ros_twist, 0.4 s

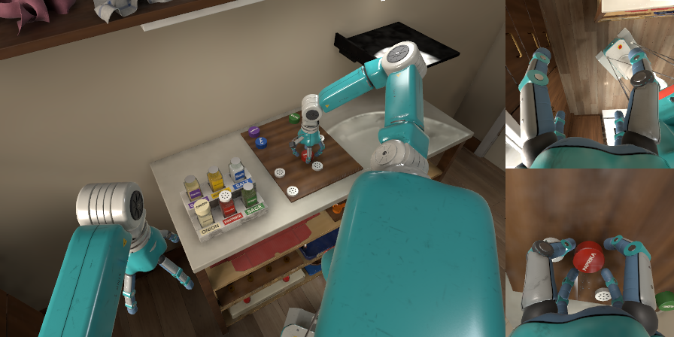R 306 -550 791, 0 0 -100, 32 -95 0, 57, tips 0 -35 123, 35 0 123, 0 35 123, -35 0 124. L 445 126 1088, 0 0 -100, 0 -100 0, 126, tips 0 73 123, 73 0 123, 0 -73 123, -73 0 123. Base. Camera 153 285 1659, 28 -60 -75, -93 -36 -5

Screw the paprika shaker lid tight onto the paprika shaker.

right_twist: {linear: {x: -0.001, y: 0.001, z: -0.008}, angular: {x: 0.00, y: 0.00, z: 0.00}}
right_gripper: {position: 0.053}
right_thumb: {thumb_x: 0.000, thumb_y: 0.009, thumb_z: 0.000}
right_index: {index_x: -0.009, index_y: 0.000, index_z: -0.001}
right_middle: {middle_x: 0.000, middle_y: -0.011, middle_z: 0.000}
right_ring: {ring_x: 0.012, ring_y: 0.000, ring_z: 0.000}
left_twist: {linear: {x: 0.000, y: 0.000, z: 0.000}, angular: {x: 0.00, y: 0.00, z: 0.00}}
left_gripper: {position: 0.126}
left_thumb: {thumb_x: 0.000, thumb_y: 0.000, thumb_z: 0.000}
left_index: {index_x: 0.000, index_y: 0.000, index_z: 0.000}
left_middle: {middle_x: 0.000, middle_y: 0.000, middle_z: 0.000}
left_ring: {ring_x: 0.000, ring_y: 0.000, ring_z: 0.000}
cmd_vel: {linear: {x: 0.000, y: 0.000}, angular: {z: 0.000}}
